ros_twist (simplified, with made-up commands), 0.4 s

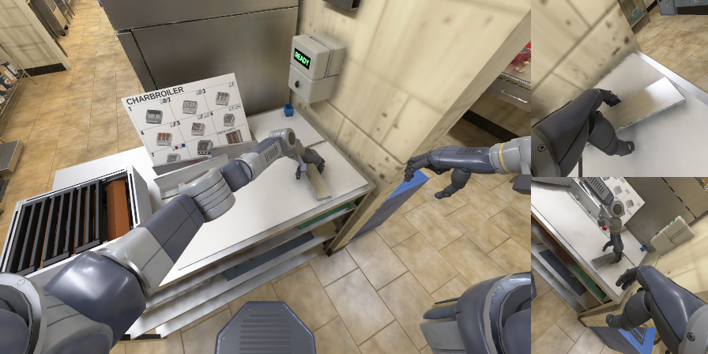R 403 -402 237, 0 0 -100, 76 65 0, 58, tips 15 11 125, 24 83 125, 6 84 125, -10 40 66, -21 39 59. L 610 -172 25, 0 -4 -100, -37 93 -3, 78, tips 15 -4 124, 24 -96 125, 6 -98 125, -10 -39 64, -22 -40 58. Base. Head 0 52. Camera 110 -4 647, 61 0 -79, 0 -100 0

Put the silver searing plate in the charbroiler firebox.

right_twist: {linear: {x: 0.000, y: 0.000, z: 0.000}, angular: {x: 0.00, y: 0.00, z: 0.00}}
right_gripper: {position: 0.058}
right_thumb: {thumb_x: 0.000, thumb_y: 0.000, thumb_z: 0.000}
right_index: {index_x: 0.000, index_y: 0.000, index_z: 0.000}
right_middle: {middle_x: 0.000, middle_y: 0.000, middle_z: 0.000}
right_ring: {ring_x: 0.000, ring_y: 0.000, ring_z: 0.000}
right_little: {little_x: 0.000, little_y: 0.000, little_z: 0.000}
left_twist: {linear: {x: 0.001, y: -0.007, z: 0.001}, angular: {x: 0.01, y: -0.01, z: -0.05}}
left_gripper: {position: 0.070}
left_thumb: {thumb_x: 0.000, thumb_y: 0.000, thumb_z: 0.000}
left_index: {index_x: 0.000, index_y: 0.006, index_z: -0.002}
left_middle: {middle_x: 0.000, middle_y: 0.011, middle_z: 0.001}
left_ring: {ring_x: 0.000, ring_y: -0.002, ring_z: 0.000}
left_little: {little_x: 0.002, little_y: 0.003, little_z: 0.002}
cmd_vel: {linear: {x: 0.000, y: 0.000}, angular: {z: 0.000}}
head: {pan: 0.00, tilt: 0.00}
